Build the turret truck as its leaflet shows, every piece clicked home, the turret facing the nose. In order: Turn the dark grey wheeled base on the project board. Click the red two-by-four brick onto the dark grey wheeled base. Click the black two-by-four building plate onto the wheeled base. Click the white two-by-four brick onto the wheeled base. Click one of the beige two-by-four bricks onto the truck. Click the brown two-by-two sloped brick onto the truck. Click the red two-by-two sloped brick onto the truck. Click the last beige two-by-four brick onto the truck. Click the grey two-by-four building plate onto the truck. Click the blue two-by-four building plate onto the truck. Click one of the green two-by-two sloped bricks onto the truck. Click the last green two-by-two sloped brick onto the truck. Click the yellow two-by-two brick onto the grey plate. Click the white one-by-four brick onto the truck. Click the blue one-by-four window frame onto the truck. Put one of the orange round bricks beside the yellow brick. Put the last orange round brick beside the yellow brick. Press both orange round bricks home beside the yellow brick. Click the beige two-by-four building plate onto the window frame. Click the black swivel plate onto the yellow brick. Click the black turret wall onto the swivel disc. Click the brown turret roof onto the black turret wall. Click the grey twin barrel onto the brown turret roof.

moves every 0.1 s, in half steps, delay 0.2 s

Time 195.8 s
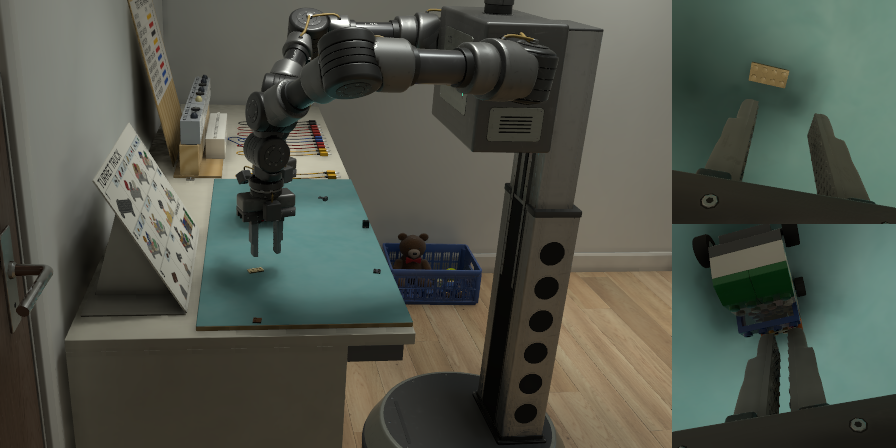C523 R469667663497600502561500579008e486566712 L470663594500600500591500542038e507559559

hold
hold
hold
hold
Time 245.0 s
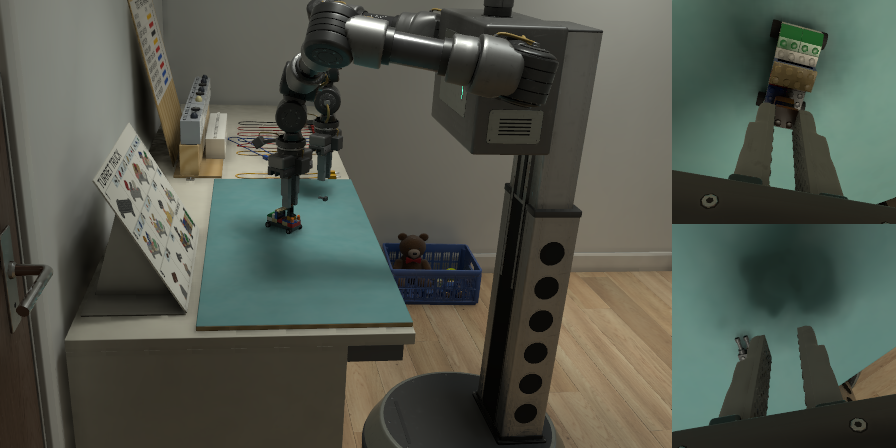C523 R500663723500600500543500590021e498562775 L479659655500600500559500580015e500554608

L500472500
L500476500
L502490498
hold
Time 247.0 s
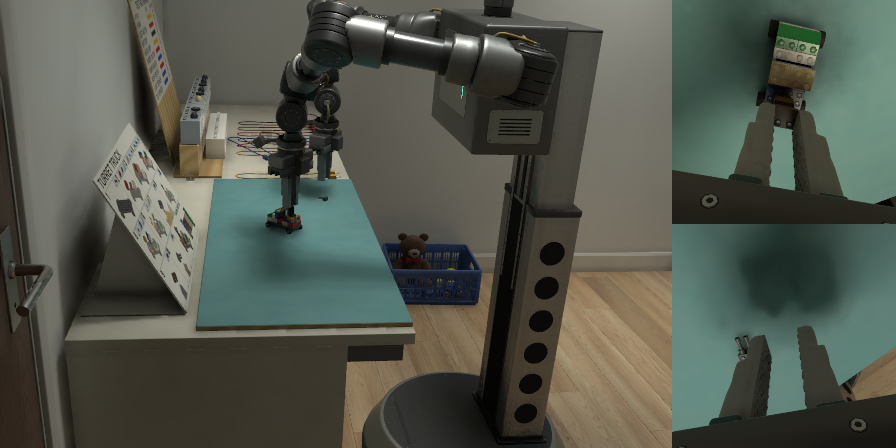C523 R500664723500600500543500590021e498562775 L479658655500600500562500579015e500553608

hold
hold
L500504500500508500500
L500508500500512500500
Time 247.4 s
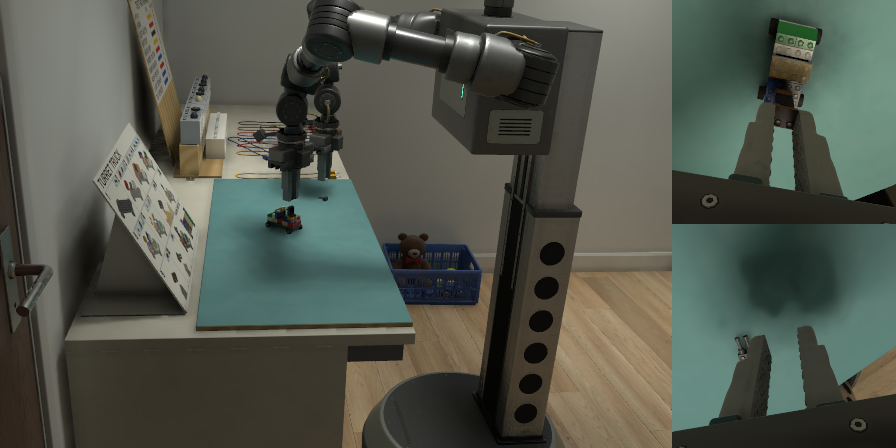C523 R500663723500600500543500590021e498562775 L480655655500600500562500579015e500551607

L502514500500510500500
L502516500
L500514500
L500508500
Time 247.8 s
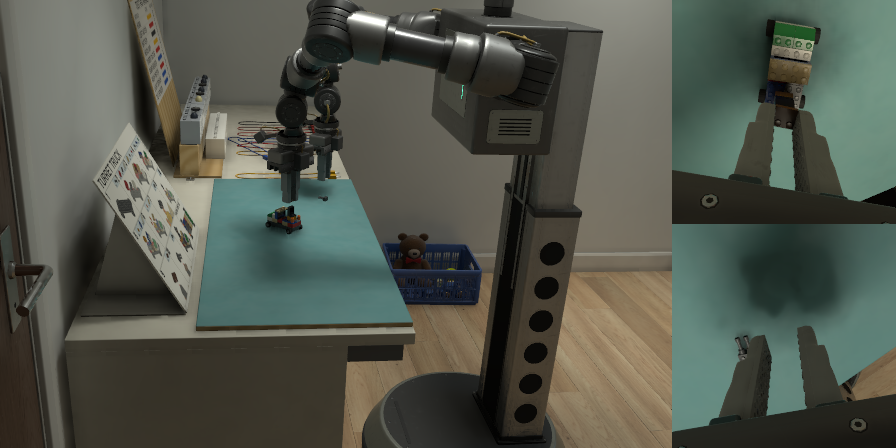C523 R500663723500600500543500590021e498562775 L479656655500600500566500575015e500551608

L500506500
L500506500
hold
hold
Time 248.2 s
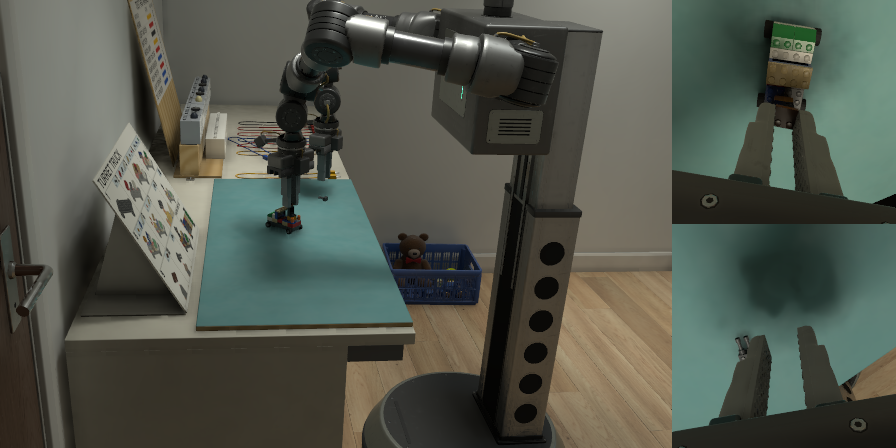C523 R500663723500600500543500590021e498562775 L480659655500600500566500575015e500553608

L500508500
L500514500
L500514500
hold
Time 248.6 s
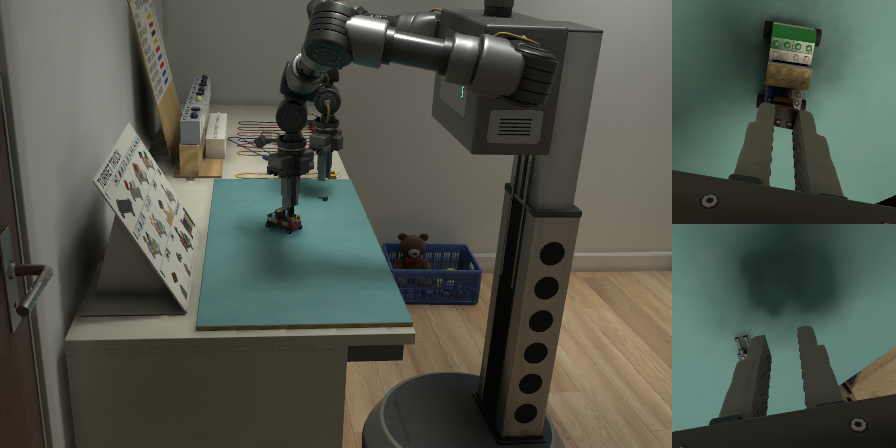C523 R500663723500600500543500590021e498562775 L480659655500600500566500575015e500554608

Le497514497
hold
hold
hold
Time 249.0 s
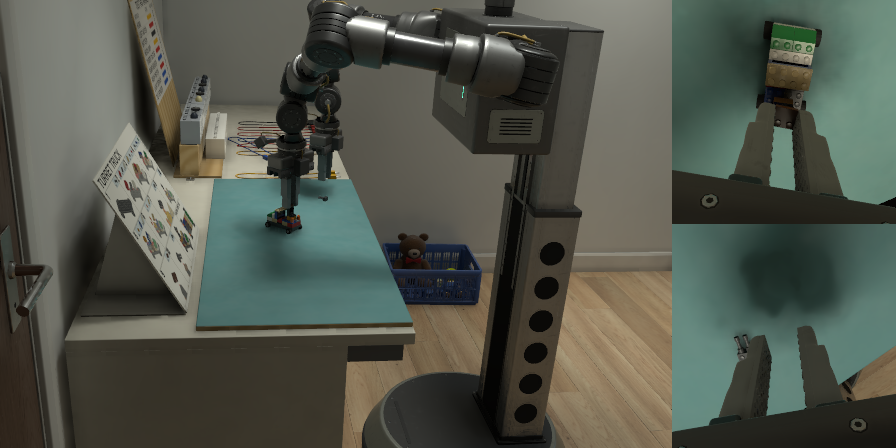C523 R500663723500600500543500590021e498562775 L479659655500600500566500575015e500554608

hold
hold
L502506498
L500500498
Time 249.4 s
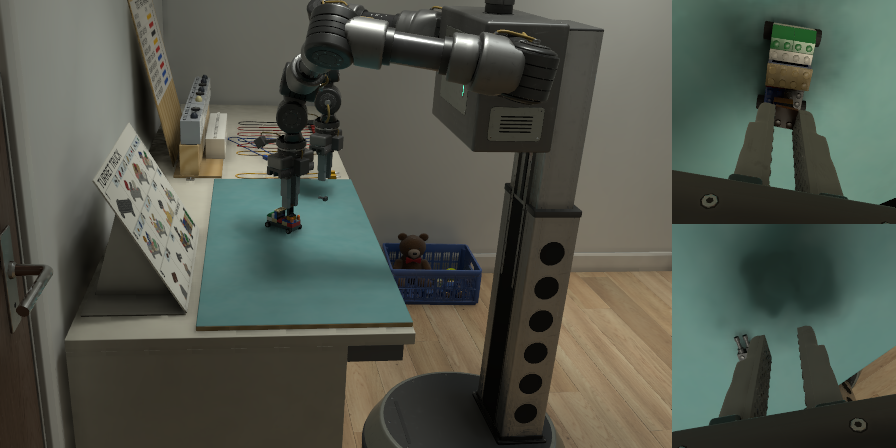C523 R500663723500600500543500590021e497562775 L479659655500600500566500575015e500554608

L500500500
L500500500500500500510
L502500500500500500506
hold
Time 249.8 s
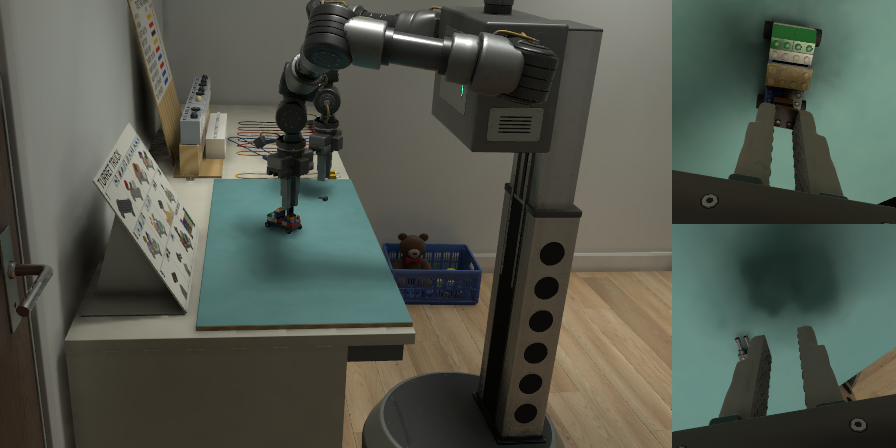C523 R500664723500600500543500590021e498562775 L479659655500600500566500575015e500554608

L500500498
R500500498 L498498498
R502500490 L501486496
R502500480 L504472491500500500509
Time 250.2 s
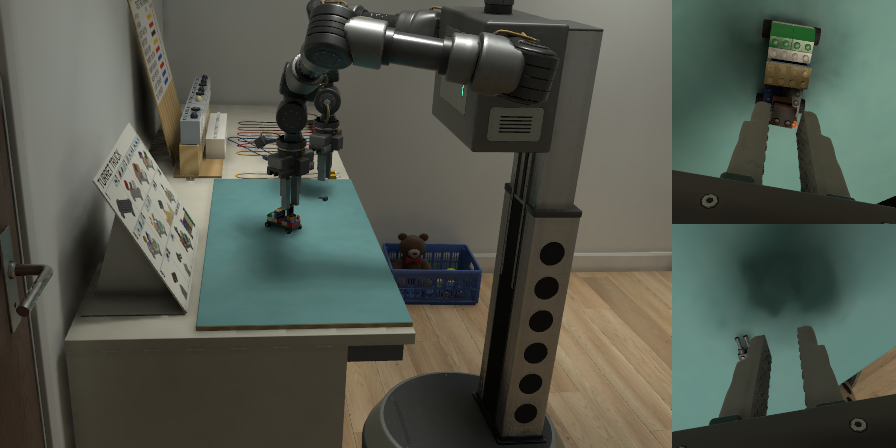C523 R500663723500600500543500590021e498562775 L480659655500600500566500575021e500554608

R503500466 L512466472
R506504454 L525468450
R506512452 L535480426
R505520460 L543494407500500500500
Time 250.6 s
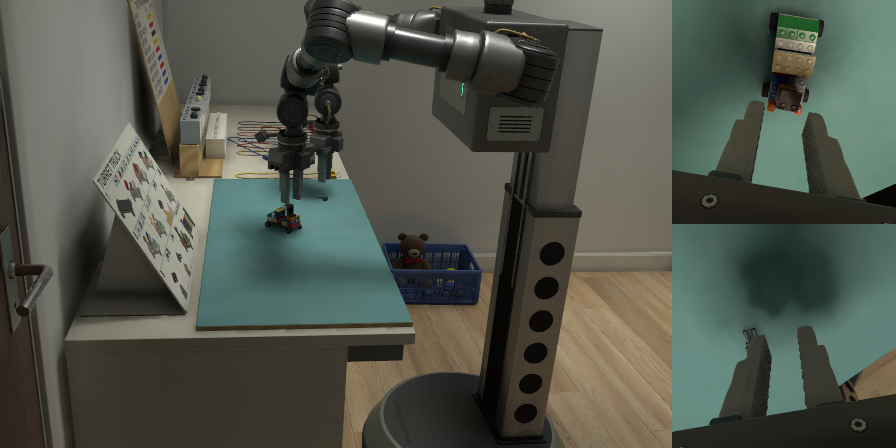C523 R500664721500600500543500590021e495562771 L480655654500600500566500575030e500550604

R503518476 L548500400
R502514490 L551500399
L551500399e522484407
R500502498 L549500398e527492404
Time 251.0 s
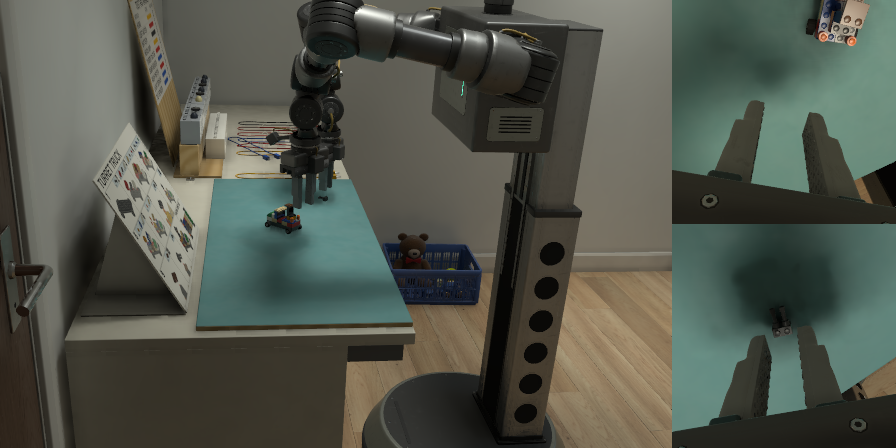C523 R501666712500600500543500590021e491565762 L488652637500600500567500575030e501546586

L549500396e534510391
L549500398e540516390
R500500500 L546500404e547512400
L542500413e549520406
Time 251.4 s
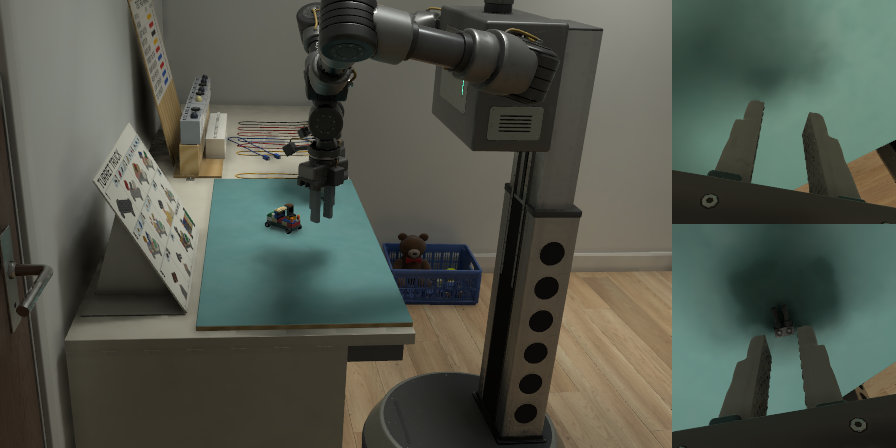C523 R501668711500600500543500590021e491566762 L499652613500600500567500575030e507545564

L536500430e545522424
L526500446
L516502467
L508500483
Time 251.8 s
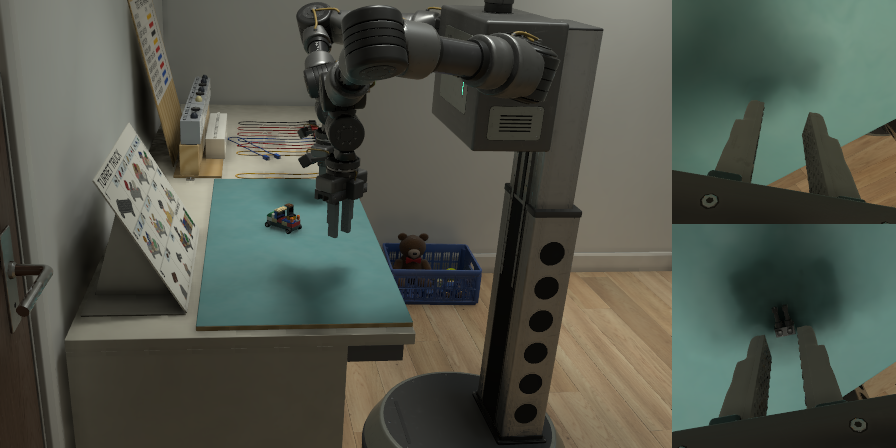C523 R501668711500600500543500590021e491566762 L508652594500600500566500575030e517549544

L503500495
hold
hold
hold
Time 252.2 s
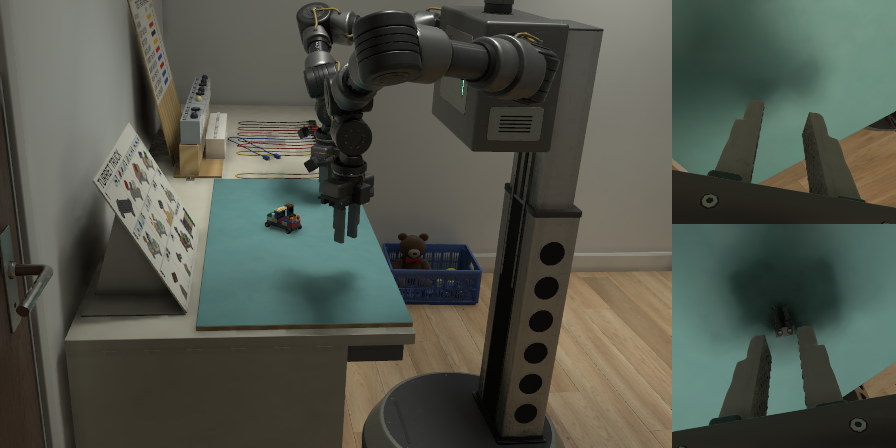C523 R501668711500600500543500590021e491566762 L510652589500600500567500575030e521550539

R500510500
R502518500
R502524500
R500524500
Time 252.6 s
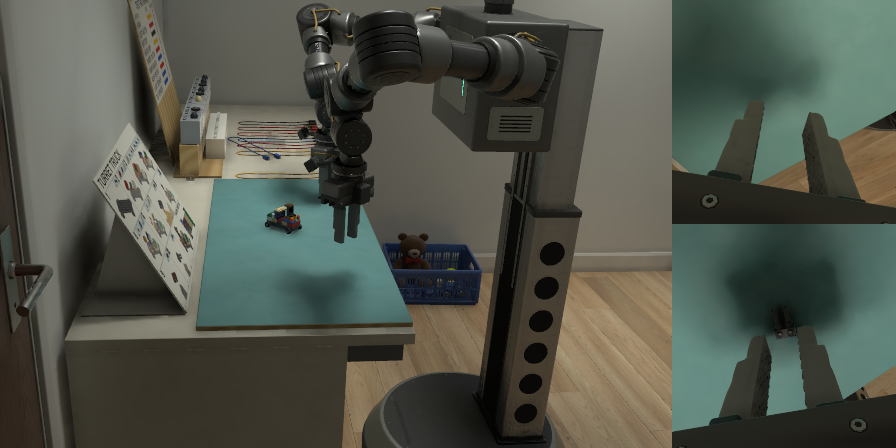C523 R501668711500600500543500590021e491567762 L511652589500600500567500575030e521550539

R500518500
R500512500
hold
R502502500
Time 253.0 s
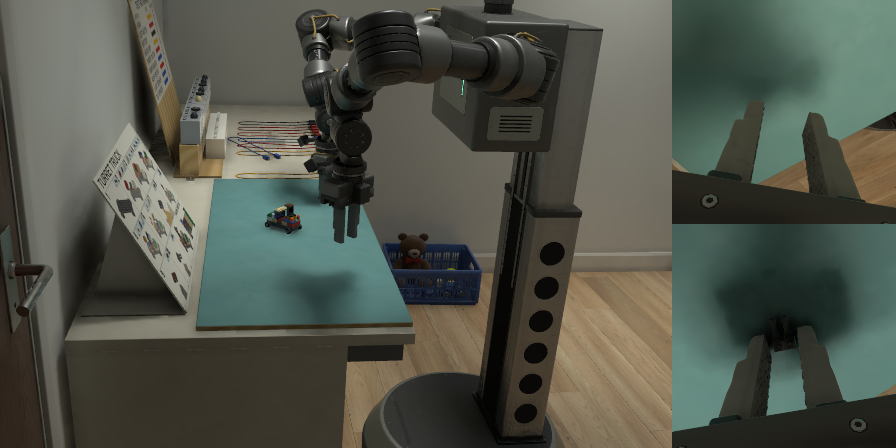C523 R501673711500600500543500590021e491571761 L510652589500600500567500575030e521550539

hold
R500500500500502500479
hold
hold
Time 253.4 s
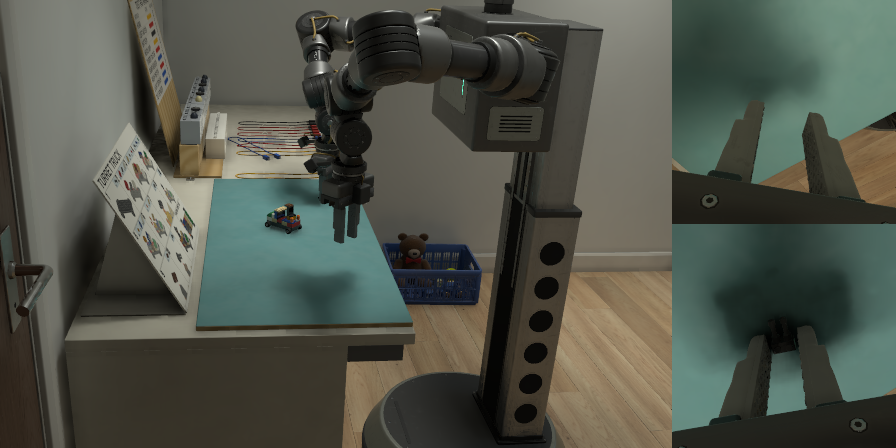C523 R502674711500600500543500590021e491572761 L510652589500600500567500575030e521550539

hold
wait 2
R500492498
R497480493
R492462480500502500500e491464477 Le500498500
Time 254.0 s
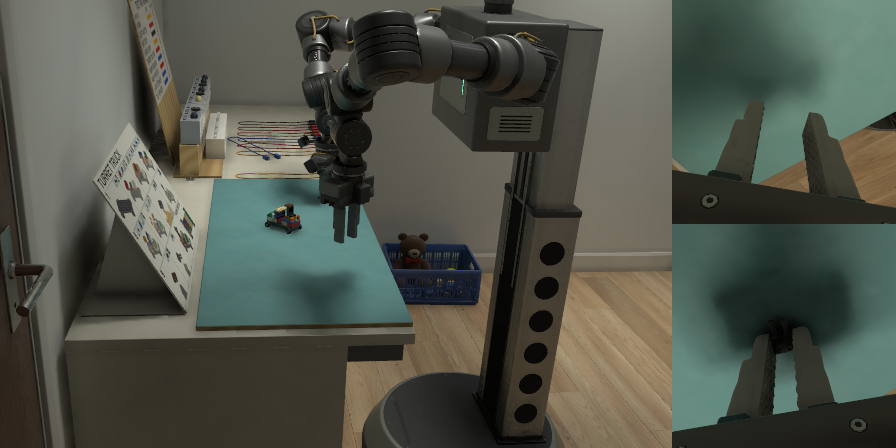C523 R501674711500600500544500590015e491572761 L510652589500600500567500575030e521550539

R487448464500504500500
R481436447502506498500
R476432433502506498500
R472438424500510500500
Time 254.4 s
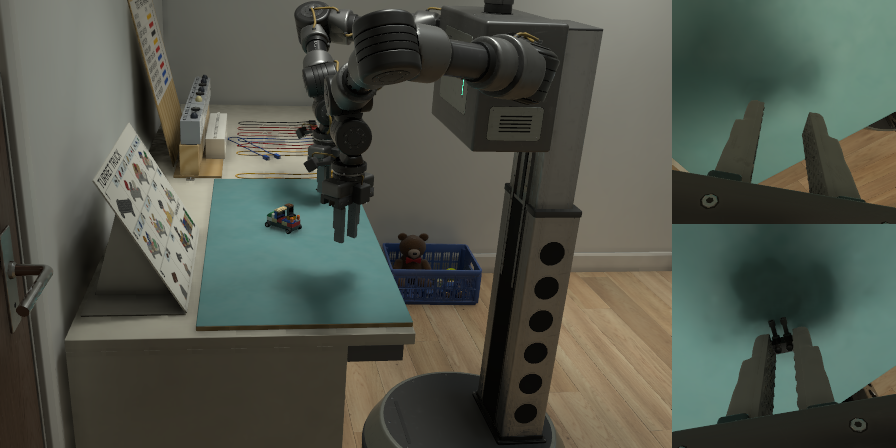C523 R499665706500600500546500589015e490565758 L510652589500600500567500575030e521549539

R468452419500512500500
R469470417500512500500
R467482415500514500500e492484425
R469492417498514500500
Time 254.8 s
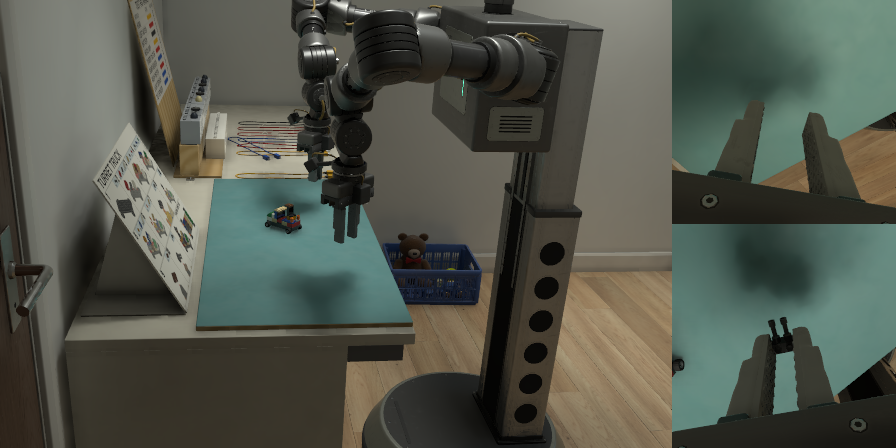C523 R493653689500600501552499585015e487556744 L510652589500600500567500575030e521549539

R469496417498514502500
R470500420500512502500
R471502426500510500500
R476500433500508500500
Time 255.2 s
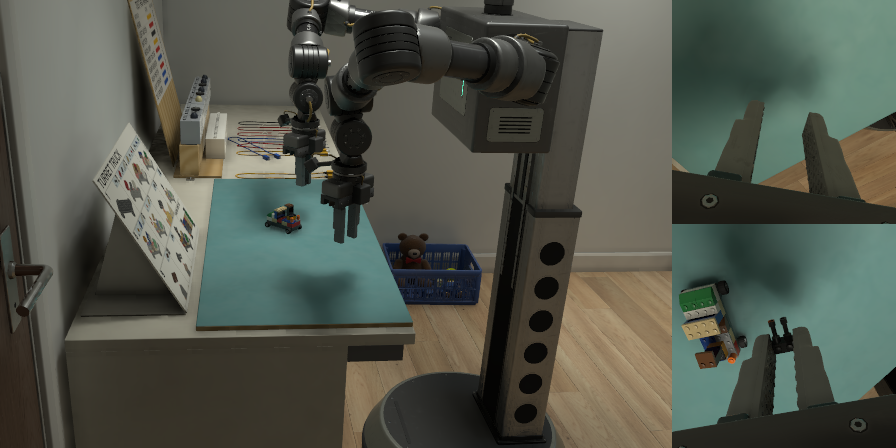C523 R486652672500600500561500579015e485554728 L510652589500600500567500575030e521550539

R477500444500506502500
R483502457500504502500
R488506471500504502500
R494508482
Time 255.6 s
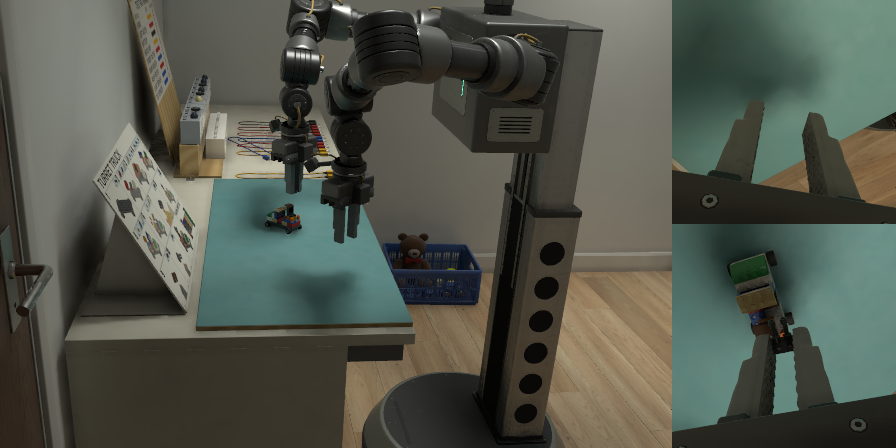C523 R481652658500600501565499576015e486556714 L510652589500600500567500575030e521550539

R496510491498502500500
hold
R500502500500500500500
hold
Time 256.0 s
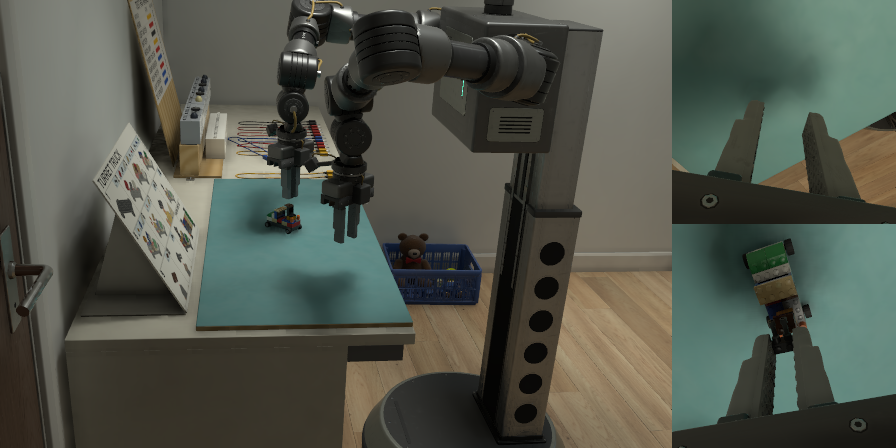C523 R480654655500600500566500575015e487558709 L510652589500600500567500575030e521550539

hold
R502502502
R502508502500502500500
R502514502
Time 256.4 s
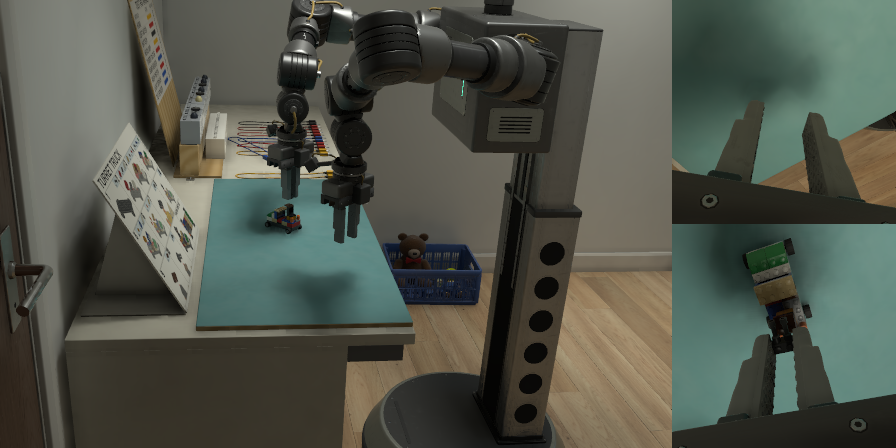C523 R480654655500600500566500575015e487558709 L510652589500600500567500575030e521550539

R502516502
R500512500
R500508500
R500506500
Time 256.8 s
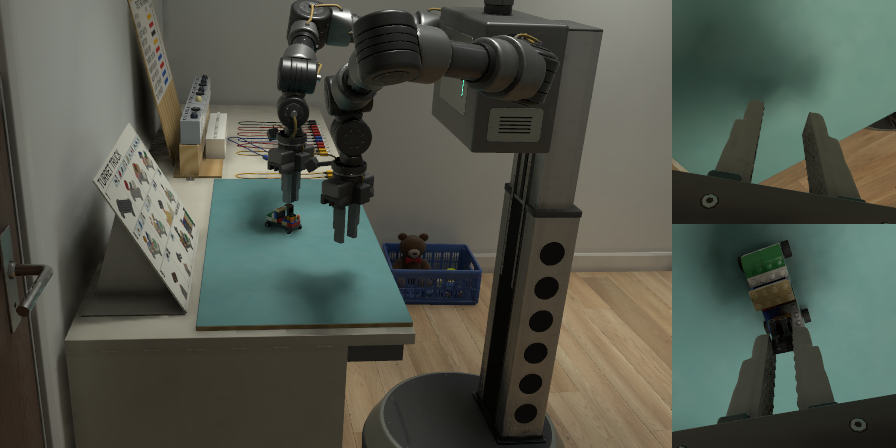C523 R480656655500600500567500574015e487560709 L510652589500600500567500575030e521550539

R500506500
hold
hold
R500498500
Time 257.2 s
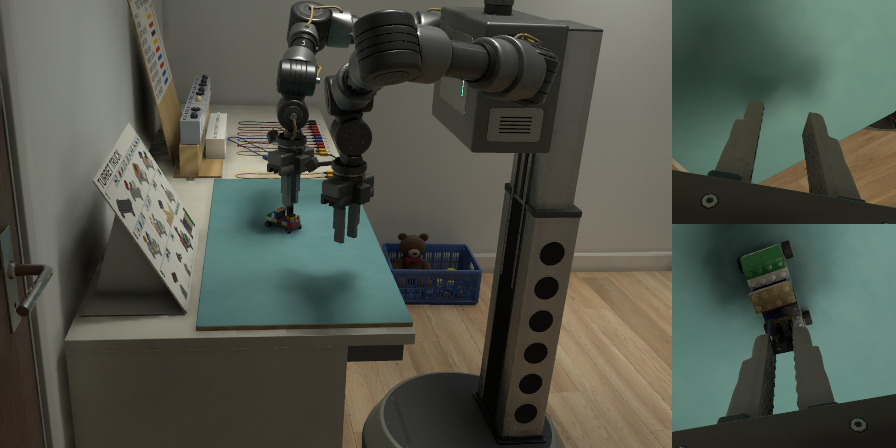C523 R480658655500600500567500574015e487561709 L510652589500600500567500575030e521550539

R500496500
Re500490500
hold
R502498500
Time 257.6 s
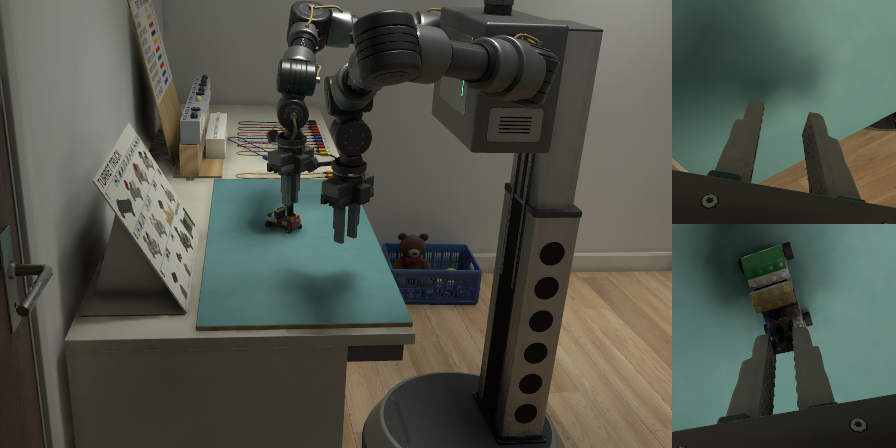C523 R480657655500600500567500574015e487561709 L510652589500600500567500575030e521550539

hold
hold
R500502500
R500504500
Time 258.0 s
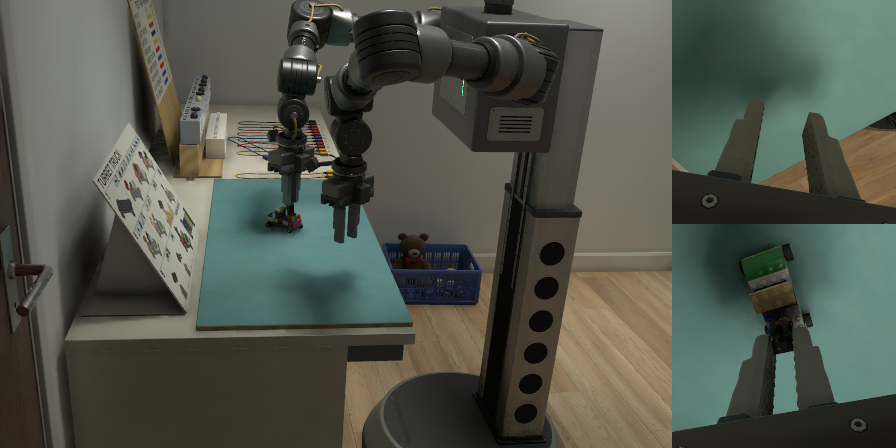C523 R480657655500600500567500574015e487560709 L510652589500600500567500575030e521549539

R500504500
R500502500
hold
hold
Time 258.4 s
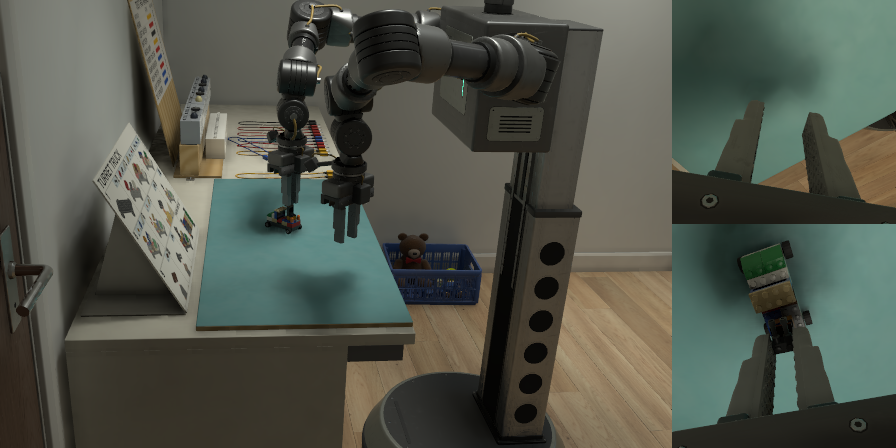C523 R480658655500600500567500574015e487560709 L510652589500600500567500575030e521549539

R500508500
R500514500
R500514500
hold
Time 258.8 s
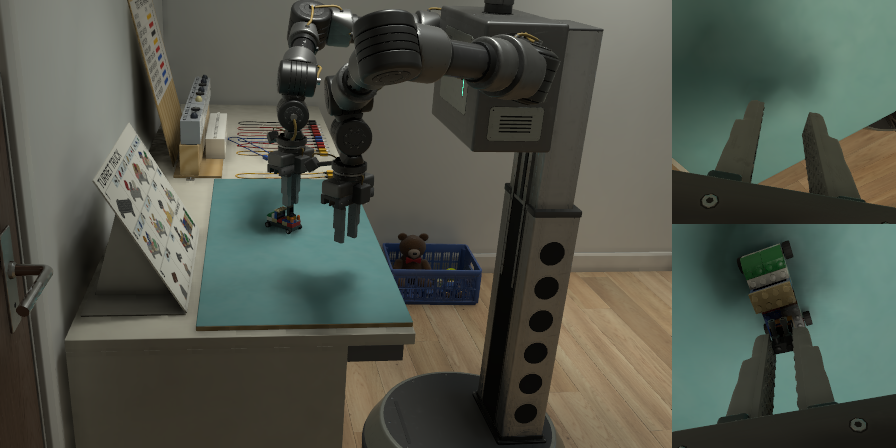C523 R480658655500600500567500574015e487561709 L511652589500600500567500575030e521549539

hold
R500506500
R502500500 L498500500
R500498500
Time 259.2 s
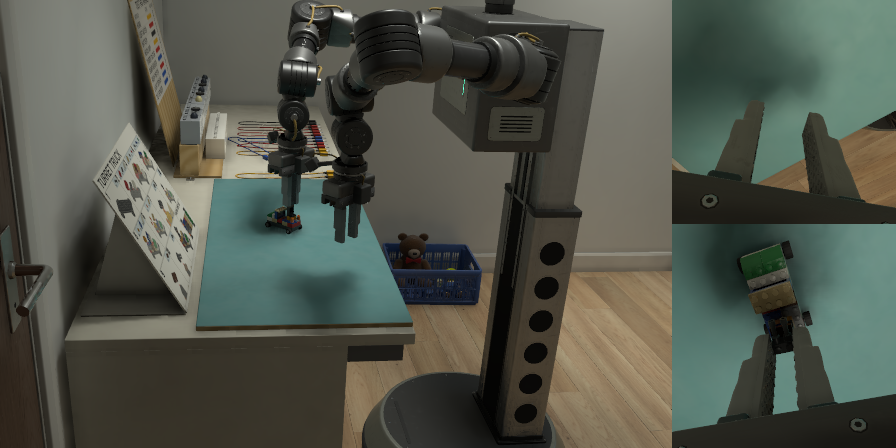C523 R480658655500600500567500574015e487561709 L511652589500600500567500575030e521549539

R500498500500498500500
R500498500500490500500
R500500500500484500500
R500500500500488500500
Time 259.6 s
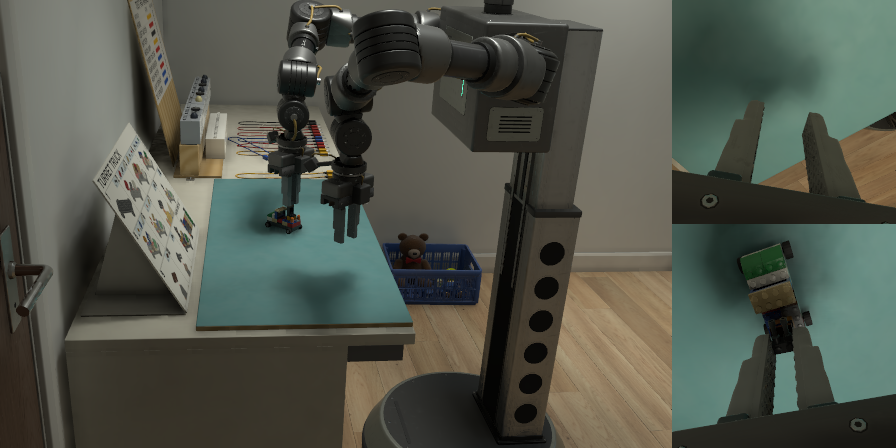C523 R480658655500600500566500575015e487561709 L510652589500600500567500575030e521549539

R500500500500496500510
R500500500500500500507
hold
hold
